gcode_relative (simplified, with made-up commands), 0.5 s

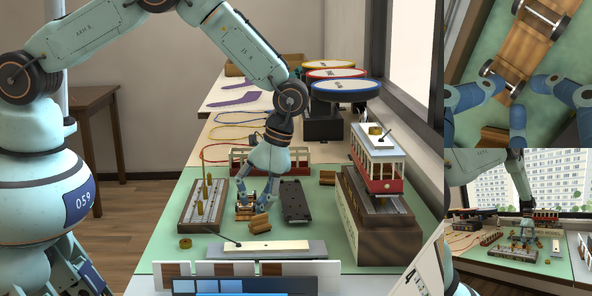R 488 6 29, -32 -4 -95, 94 12 -32, 28, tips 0 -23 147, 19 11 147, -19 11 146. Base. Camera 654 -997 478, -22 93 -30, 98 21 -6

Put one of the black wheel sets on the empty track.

G91 G1 X-0.2 Y0.0 Z-0.7 A0.0 B0.0 C0.0 S17.3
M100 (thumb) 0.0 7.1 -0.2
M100 (index) -5.3 -3.1 0.4
M100 (middle) 4.3 -2.1 -0.1
